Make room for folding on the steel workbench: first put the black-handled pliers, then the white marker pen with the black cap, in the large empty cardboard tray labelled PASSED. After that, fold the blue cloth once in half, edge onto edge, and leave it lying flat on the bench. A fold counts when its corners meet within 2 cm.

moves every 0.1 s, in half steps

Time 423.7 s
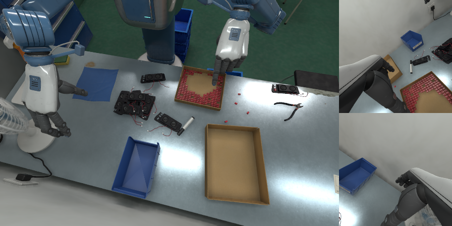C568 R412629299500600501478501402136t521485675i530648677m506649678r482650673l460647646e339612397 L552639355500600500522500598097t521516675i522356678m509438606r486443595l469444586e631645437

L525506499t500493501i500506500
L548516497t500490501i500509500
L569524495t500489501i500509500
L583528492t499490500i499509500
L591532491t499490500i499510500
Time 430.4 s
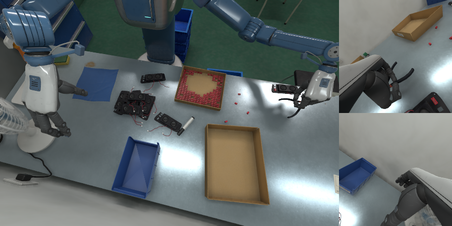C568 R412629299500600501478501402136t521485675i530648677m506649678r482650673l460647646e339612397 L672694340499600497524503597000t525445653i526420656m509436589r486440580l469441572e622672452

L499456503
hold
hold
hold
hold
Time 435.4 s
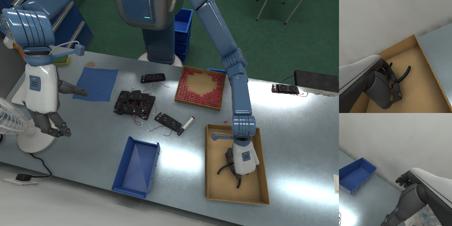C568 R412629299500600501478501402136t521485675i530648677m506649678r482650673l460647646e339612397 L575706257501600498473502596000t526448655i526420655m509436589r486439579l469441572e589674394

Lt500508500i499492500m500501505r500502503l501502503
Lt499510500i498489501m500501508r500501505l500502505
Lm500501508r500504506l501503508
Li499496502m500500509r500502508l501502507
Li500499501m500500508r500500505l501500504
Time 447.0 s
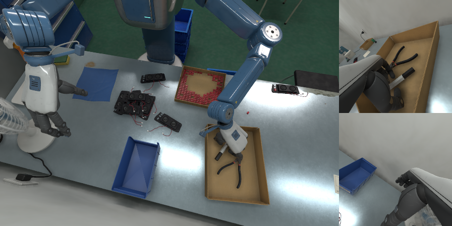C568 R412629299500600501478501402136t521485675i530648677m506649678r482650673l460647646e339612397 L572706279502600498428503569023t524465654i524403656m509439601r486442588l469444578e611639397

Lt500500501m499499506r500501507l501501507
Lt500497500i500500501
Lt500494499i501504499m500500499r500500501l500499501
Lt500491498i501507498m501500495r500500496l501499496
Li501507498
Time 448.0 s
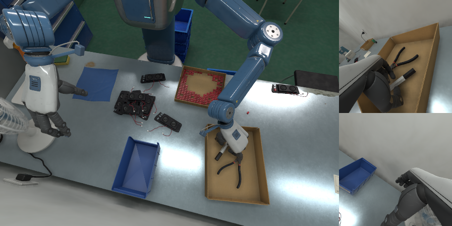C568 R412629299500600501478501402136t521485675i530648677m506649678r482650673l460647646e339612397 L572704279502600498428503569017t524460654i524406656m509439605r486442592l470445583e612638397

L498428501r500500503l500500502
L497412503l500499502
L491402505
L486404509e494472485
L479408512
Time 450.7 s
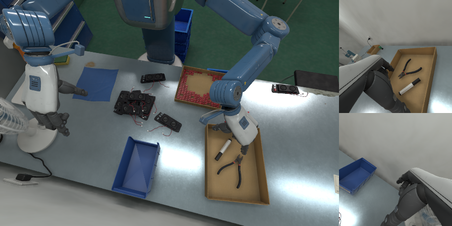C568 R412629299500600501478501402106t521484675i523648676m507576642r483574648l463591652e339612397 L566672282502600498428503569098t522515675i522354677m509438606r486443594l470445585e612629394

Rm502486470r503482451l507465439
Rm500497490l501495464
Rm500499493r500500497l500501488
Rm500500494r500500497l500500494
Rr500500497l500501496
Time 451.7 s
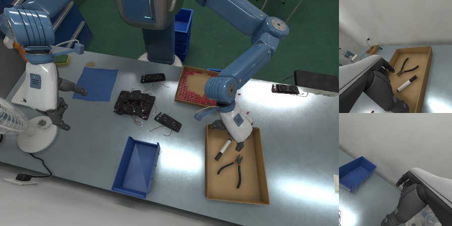C568 R410630302500600500478500402084t522492676i522633678m509562606r486557594l470556585e335614399 L560672286502600498430503571080t522502677i522363678m509438606r486443594l470445585e611630394

R464530557t500511500i500490500 L402496563500514504500t499490500i499510500e489504489
R463530559501498497500t500511500i500489500 L399496566501516504500t500489500i500510500
R463530561502498495500t500511500i500489500 L397496567501518504500t500489500i500510500
R463530559502496495500t500511500i500489500 L395498566502518506500t500490500i500510500
R463532559502496495500t500511500i500490500 L395496566502520506500t500490500i500511500
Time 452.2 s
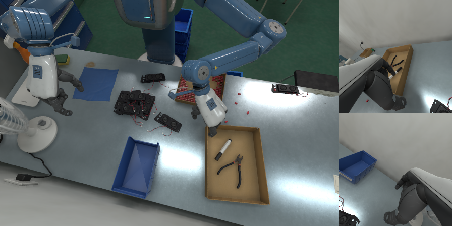C568 R401638316503600499480500402059t522509676i522616678m509562606r486557594l470556585e321623410 L535672301499600496440502580056t521486677i521379678m509438606r486443594l470445585e609632392

R463532559t500511500i500490500e451524551 L395496568502522506500t500491500i500511500e471512475
R463532559500498496500t500511500i500489500 L397498567502524506500t500491500i500511500e471512475
R463530561500496496500t500511500i500489500 L395498568502524506500t500491500i500511500e465514470
R463532561502496495500t500510500i500496500 L395496568502524506500t500491500i500511500e460520468
R463532559502496495500t499510500i499496500 L395496568502524506500t500490500i500506500e457520467
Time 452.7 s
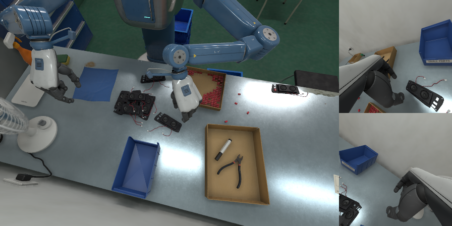C568 R393646329506600499482500402036t522525677i522601678m509562605r486557594l470556585e309628425 L512672315495600497454500589035t521473677i521395678m509438606r486443594l470445585e602636386

R462532557t499505500i499500500 L397496567502524506500t500497500i500506500e455520466
R463532559500496496500t500506499i500490499m500500499r500500498l500500499 L395498566502524506500t500496500e449518462
R464534558502496493500t500499500i500499500m500500501r500500499l500500499 L396498565500526506500t501495499i501508499m500500499r500500499l500500499e445518463
R463534559t501502500i500498500m500500501l501500500 L396498565500526506500t500499500i500501500m499500500r499500500l501500500e441520463
R464532557500498496500t500504499i500496499m500501500l501500500 L397496567500524506500t500499500l501500500e436522462
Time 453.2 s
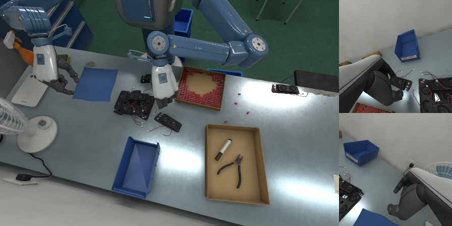C568 R384655343511599499485501401026t521532676i522597678m509562605r486557593l470556584e298633443 L485672331490600498474499597021t522464676i522405678m509438605r486443593l470445584e590640377

R466534558500498496500t501520496i502480495m500500496r500500497l500500498 L397496567502522506500i499498500m500500501e431522460
R466536558500496496500t500500501i499500500m500501500r500500501l500500501 L397498567502522506500e427522461
R464536558500496496500t500500501i500502501m500500501r500500501l500500501 L398500564500522506500r501500500e427494459
R464534557500498496500t500492502i499511503 L398504564500522504500e427488459
R466536556500498496500 L399504566500520504500e417494461
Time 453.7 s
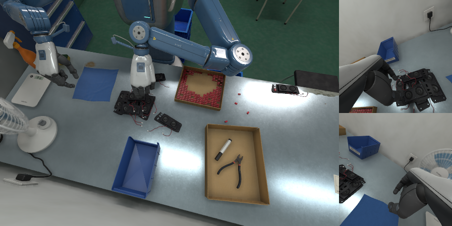C568 R374665359514599499488501401018t521538676i522593678m509562605r486557594l470556585e289633465 L457672348486599500495499600022t521464677i521403678m509438606r486443594l470445585e572641366

R468538555500498496500 L399506566502518506500e415486462
R468540555500498496500i499502500 L401508566502516506500e409480464
R469536554 L402512563501516504500e405492470
R469538554501498497500 L401516566500514504500e399486472
R471540552 L402520563e394482474
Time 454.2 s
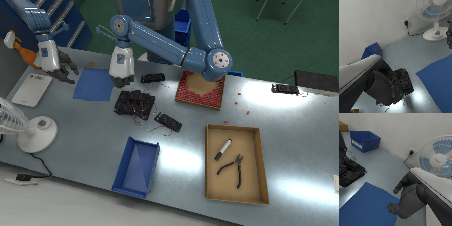C568 R366675372517599499489501401022t522536676i521597678m509562605r486557594l470556585e284629487 L430675364484599503508498600022t521464677i521403678m509438606r486443594l470445585e548638357

R471542552 L402524563501504502500e386464475
R472544551 L408534561e385482486
R473542547 L413538557e390486493
R478536538 L430542548e411486497
R485528529 L449536534499500503500e437486498
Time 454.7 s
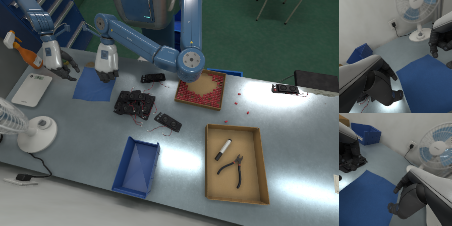C568 R358686384518598499490501401022t522536676i521597678m509562605r486557594l470556585e283621504 L407684379484599504510498599022t521464677i521403678m509438606r486443594l470445585e520633354

R494514517 L475520518
R501504508
L503498501
hold
R501498502
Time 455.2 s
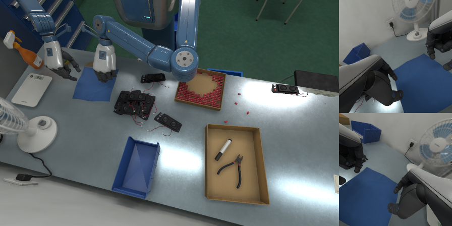C568 R357688386518598499489501401022t522536676i521597678m509562605r486557594l470556585e283619507 L404687381483598503510499599022t521464677i521403678m509438606r486443594l470445585e515632354

hold
hold
R503496501 L504500500
R503496503
hold
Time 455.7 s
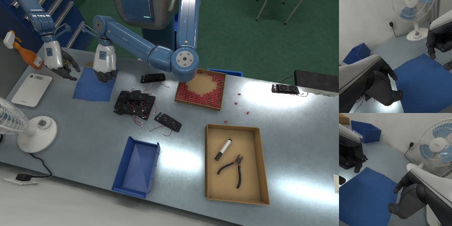C568 R357688386518598499490501401022t522536676i521597678m509562605r486557594l470556585e283619507 L404687381483598503510498599022t521464677i521403678m509438606r486443594l470445585e516632354

hold
hold
R500514500 L500514500
R499532498 L499532496
R497550497 L499550496
R497554497 L498552494
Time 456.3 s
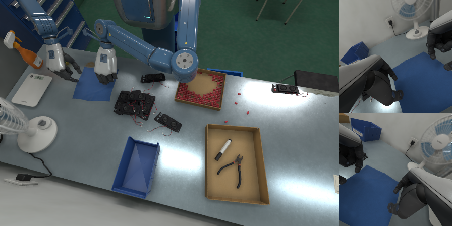C568 R357694385518598500490502401022t522536676i521597678m509562605r486557594l470556585e283620507 L403693380483598503510498599022t521464677i521403678m509438606r486443594l470445585e516636354

R500546500 L499546498e500518504
R503532501 L502534499e500514504
R501522502 L503522501e499508503
R501518502 L503518501e500514504
R503512501 L503510501
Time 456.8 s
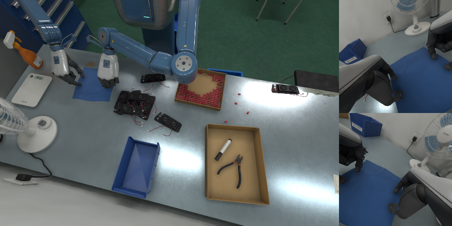C568 R356702385518598499490501401022t522536676i522596678m509562605r486557594l470556585e283623506 L403702379483598503510499599022t521464677i521404678m509438606r486443594l470445585e516639355

hold
L503506501
Rt500499500
hold
R501506504 Lt500498500i500502501
Rt500511498i501490498m500500498r500500498l500500498 Lt500489497i501509498m500500498r499500498l500500499
Rt501525494i503477494m500499495r500500496l501500496 Lt502474493i503523493m500500495r499500496l500500497
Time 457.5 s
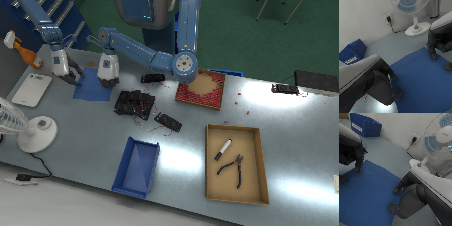C568 R356702385518598499489501401020t522537676i522594678m509562605r486557593l470556584e283623506 L403702379482598503510499599017t522461676i522406678m509438605r486443593l470445584e517640355

Rt503538488i505464487r500500496 Lt504462486i506536486r500500496l501500496
Rt503534487i505469487m500500495r500500496l501501496 L501502502t503468488i505530488m500500495r500500496l501499496
R503498501t502520493i503482493m500500495r500500496l501501496 Lt502480493i503518493m500500495r500500496l501499496
Rt501513496i502488496r500500496 Lt501485495i501513495r500500496l501499496
Rt500508498i501492498m500500496r500501496l500501497 Li501514495m500500496r500499496l500499497
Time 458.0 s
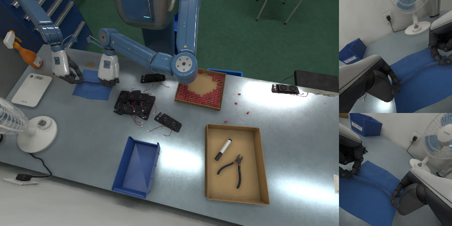C568 R356703385518598499489501401000t523557672i524577674m509562597r486557587l470557578e283623506 L403703379483598503510499599000t524442672i525422674m509438597r486443587l470443578e517640355

Rt500502500i500497500m500500496r499501496l500501497 Lt500490497i500510497m500500496r500499496l500499497
Rm500500496r499501496l500501497 Li501511497m500500496r500499496l500499497
Rt500501501i500499501m500500496r499501496l500501497 Lt500491498i501509498m500500496r500499496l500499497
Rt500508498i501492498m500501497 Lt502482494i503518494m500499497
Rt501511497i502489496r500502498l500501498 Lm500499497r499498498l500499498
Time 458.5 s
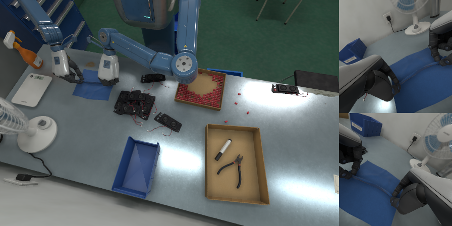C568 R356703385518598499489501401000t522556674i524577675m509562591r486558581l469559573e283623506 L403702379483598503510499599000t523443674i524423675m509438591r486442581l469442573e517640355

Rt502522492i504479491m500501499r500502499l500501500 Lt503472488i505526488m500498498
Rt502523491i504477490m500501499r500502499 Lt503473489r499498499
Rt503531486i505470485r500502499 Lt504468485i506530485
Rt504533485i507468484l500500499 Lt503467485i506531485
Lt504466484i507532484r500499499
Rt504533484i506467483
Rt504534484i507466483l501500500 Li507533483
Lt504466484
hold
Rt504535484i507466483r499500500
hold
Ri507466482
Rt504536483i507465482
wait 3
Rt504537483
hold
hold
Ri507464481
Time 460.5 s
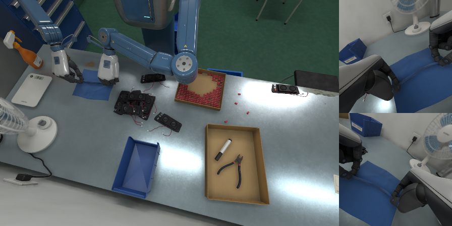C568 R356703385518598499489501401000t522557675i524576676m509564589r485561579l469559572e283623506 L403702379482598503510499599000t523442674i523423676m509436589r486439579l469441572e517640355

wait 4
R503502501
R503494501 L503494501
R501484502 L503484501
R501472502t504535484i507466483m500500499 L503470501
R501458504t503528488i505472487m500501498r500501498l500501499 L503458501
R503442503t502521492i504479492m500501497l500501498 L503444503e493468494
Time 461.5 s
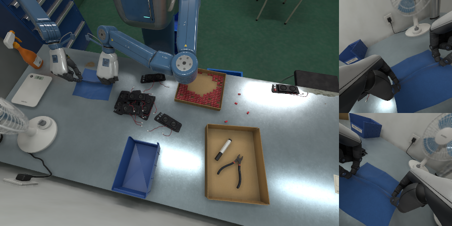C568 R356698385518598499489501401000t522557675i523576677m510564588r485561579l468560572e283622507 L403698379482598503510498599000t522442674i523423676m509436589r486439579l469441572e517638355

R503428501t501516495i502485495 L503430501e491458493
R502420499t501519493i502483493m499500500l501500500 L503420501499500498500e490452491
R500420500t502524491i503478491m500500502r500500501l501499501 L503418501e490436491
R501418502500498500500t503528488i505474488 L503418501e492416490
R501420502t504532486i506470486 L503420501e496396491
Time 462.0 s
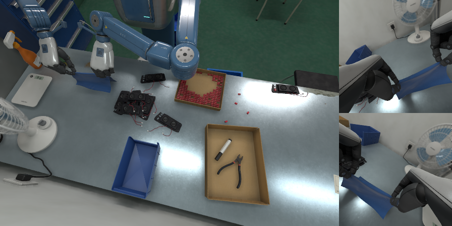C568 R356682385518598499489501401000t522556676i523575677m509565588r486562578l468560571e283616508 L404681379483598503510499600000t522442674i523423676m509436589r486439579l469441572e515623353

R501430502t503529488i505474488 L503430501e498402494
R503444501t504533486i506471486m500499500e498494494 L503444501e499428498
R503466501t505537484i507467483e500502494 L503466501
Rt504533486i506470485
Rt505537484i507466483
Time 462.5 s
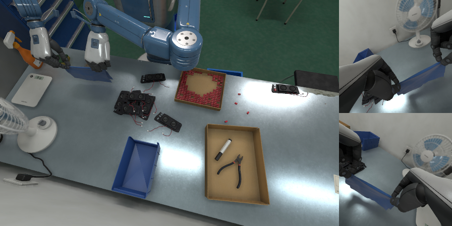C568 R356668385518598499490501400000t521556676i523575677m510564589r486561579l468560571e283615508 L404668380483599503510499599000t522442674i523423676m509436589r486439579l469441572e515609352

Rt504531487i506472487
Rt503524491i504479491m500501498r499501498l500501499
Rt502519493i503483493r499501499
Rm499500500l501500500
Rr500500501l501499501
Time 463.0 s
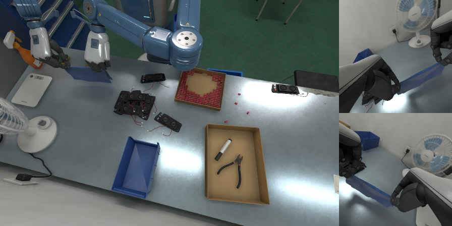C568 R356668385518598499490501400000t521556676i523575677m509565587r485562578l468560571e283615508 L404668379483599503510499599000t522442674i523423676m509436589r486439579l469441572e515609352

hold
Rm500500501
hold
hold
hold
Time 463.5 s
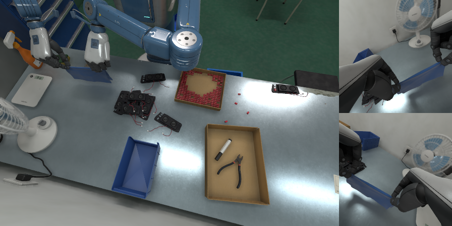C568 R356669385518598499490501400000t520556676i523575677m509564589r485562579l468560572e283615508 L404668379483599503510499599000t522442674i523423676m509436589r486439579l469441572e515609352

hold
hold
hold
hold
hold
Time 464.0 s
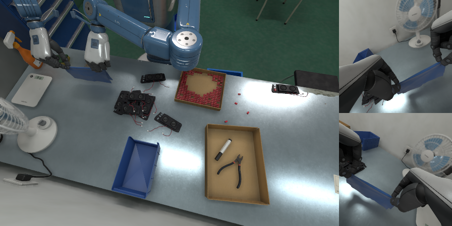C568 R356669385518598499490501400000t520556676i523575677m509564589r485562579l468560572e283615508 L404668379483599503510499599000t522442674i523423676m509436589r486439579l469441572e515609352

hold
hold
hold
hold
hold
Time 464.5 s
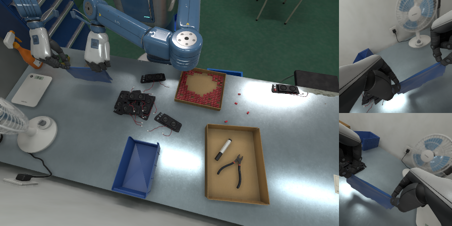C568 R356669385518598499490501400000t520556676i523575677m509564589r485562579l468560572e283615508 L404668379483599503510499599000t522442674i523423676m509436589r486439579l469441572e515609352

hold
R502498499 L504498499
R501504485 L501506485
R498514467 L498514467
R495524448 L495524448
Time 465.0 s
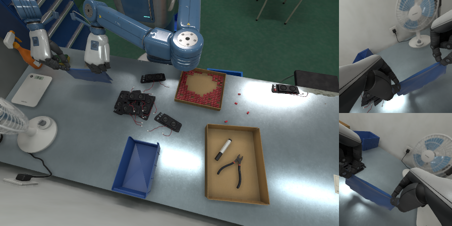C568 R355670382518598499490501400000t520556676i523575677m509564589r485562579l468560572e283618505 L403669377483599503510499599000t522442674i523423676m509436589r486439579l469441572e516610352

R492530441 L494530438e525514497
R494534438t504523491i504479491 L495536438
R492536441t504527489i505475489 L494538440
R494540445t505531487i506471486e507538450 L496542444
R493544447t505535485i506467484e508534454 L496546446
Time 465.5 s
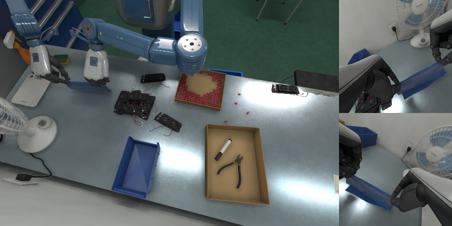C568 R353679367518598500491502400000t520557676i523575677m509564589r485562579l468560572e284628491 L401678361484599504510498599000t522442674i523423676m509436589r486439579l469441572e521614352

R495548448t506539482i507464481e508536459 L497550448
R496550450t506541481i508462480e510536458 L496552450
R494552451i507462479 L496552450
R494548451 L496550450
R495542459t506540480 L498544456e507524502
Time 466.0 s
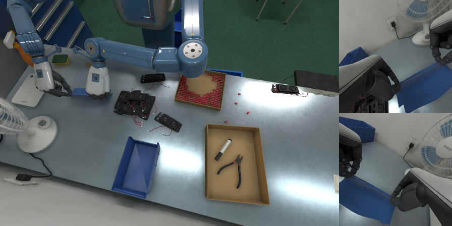C568 R352691355518598500491502400000t520557676i524575677m509564589r485562579l468560572e286636481 L400690350484599504510498599000t522442674i523423676m509436589r486439579l469441572e523621352

R498532467 L499536464e501518502
R497518482 L501520480
hold
hold
R501494502t505534485i506467484m500500499 L503496501
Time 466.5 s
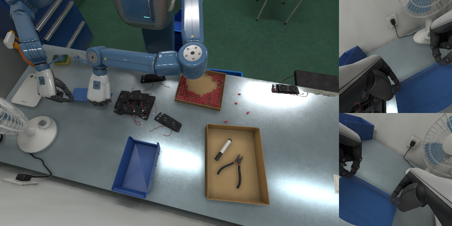C568 R351697349518598500491501400000t520558676i524575677m509564589r485562579l468560572e287640478 L399697344483599503510498599000t522442674i523423676m509436589r486439579l469441572e524623352

Rt504528489i505474488m500501498r500501498l500501499
Rt503521492i503480492
Rt503519493i503482493m500500499r500500499l501500500
Rt503519493i503483493m500499501r500500501l501499501 L503498501i507533484
Rt503511496i502490496m500499503r500498503l502498503 Lt502477490i504523490m500500503r500501502l501501502
Rt502497499i500505499m500498509r500495507l502496506 Lt500499499i500503499m500501505r500502505l501502507
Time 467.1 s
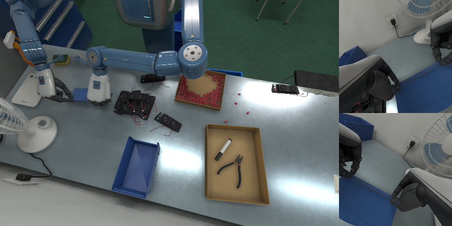C568 R351697349518598499490501400000t520556676i523575677m509564588r486561579l468559572e287640478 L399697343483599503510499599000t522443674i523423676m510436590r486439580l469441572e523623352

Rt501487500i498515500m500497515r500496512l502496510 Lt499514502i498488502m499502513r500503511l501503511
Rt501485501i497517501m500499509r500498509l501498507 Lt499516502i498485502m499501507r500502507
Rm500500503l501500504 Lt499516503i498485503l501501506
Ri499504501m500500503r500500503l501500503 Lt499506501i499494501m500500503r500500503
Rt500499500m500500503r500500503 Lt500501500i500499500m500500503
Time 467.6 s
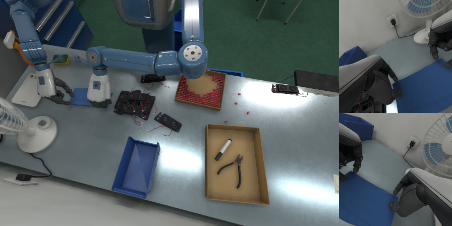C568 R351697349518598499490501400014t521541677i521592678m509562601r486557591l470556582e287640478 L399697343483599503510499599016t521460677i522408679m509437600r486442590l470444584e524623352

R503496501m500500503r500500503l500500503 L503496501m500500503r500500503
R503484501m499500503 L503488501m500500503r500500503
R503470501 L503476501
R505454502 L501464502
R509448507i500499500 L502456506m500500501
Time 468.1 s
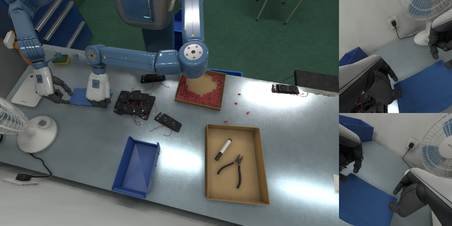C568 R351693349518598499490501400014t521541677i521592678m509562605r486558593l469555585e287638478 L399693343483599503510499599014t521459676i522408678m509438605r486443594l470444585e524622352

R518452514499490503500i501499500 L506456511e499474498
R529462521499476503500t500499500i501501500 L508460516t500503500i499498500
R533478524497466503500t500496500i500505499m499500500 L510470520502500499500t500506500i499495500
R530492523497462503500t500495500i500506500 L510482522506500498500
R527500520497460503500 L512490519506502498500
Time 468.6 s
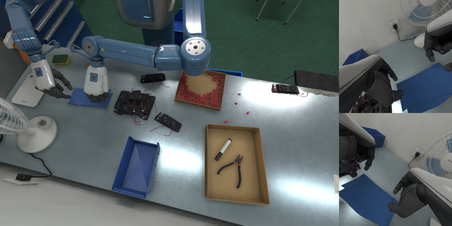C568 R356685353515599500507499400018t521539677i523594678m508562606r486558593l470555585e286635479 L400685347483599504510498599020t521463676i521405678m509438605r486442594l470444585e525617352

R526500518499460503500t500498500i500502500 L510494520506502498500
R523500517499460503500 L510498520i500499500
R523500517497460503500 L510498520505500496500
R523500515497460503500 L510498520505502496500
R523500515497460503500 L509498518506502498500
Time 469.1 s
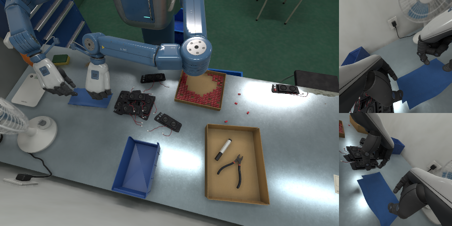C568 R362686358511599502544497410022t521536677i523596678m508562606r486558593l470555585e286636478 L403684352486599508511493599023t521464676i521403678m509438605r486442594l470444585e525617352

R521498516499460503500m499500500 L509498518506502498500
R521498516499462503500e505504479 L510498515506500498500
R521498516497462503500 L509498518505500496500
R523500515497460503500i500501500m499500500 L509498518505500496500
R523500517499460503500 L507498519506502498500
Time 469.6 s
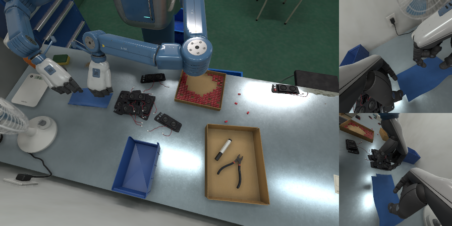C568 R367686362507600503572497430022t521536677i523596678m507562606r486558593l470555585e287637475 L405685356488598513511489599023t521464676i521403678m509438605r486442594l470444585e525617352

R523500515500460504500 L509498518506502498500e500496500
R523500517498462505500i501500500m499500500 L511500517506502498500
R524500519498460505500 L510500520505502496500
R524500519500460504500 L510500520505500496500
R524500519500460504500i501501500m499500500 L510498522506500498500
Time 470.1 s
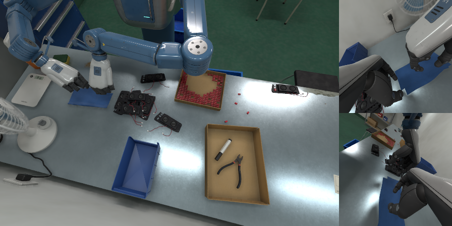C568 R372687366502600502591499459022t521536677i525597678m506562606r486558593l470555585e289640468 L406685361490598517512484598023t521464676i521403678m509438605r486442594l470444585e526616352

R525500520499462503500 L510498522506500498500
R527500522499464503500 L511498524504502499500
R527500520499472503500 L510498522504502499500
R523500517499478503500 L512500519
R514498510m499500500
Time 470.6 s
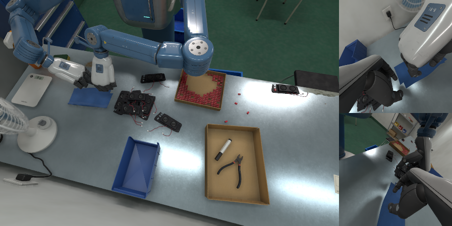C568 R378687370499600500599501486022t521536677i526597678m505562606r486558593l470555585e292642463 L409685366492598520512481597023t521464676i521403678m509438605r486442594l470444585e527617352

R506496504501496502500
L501498502
Ri501500500
hold
Rm499500500
R503498501
hold
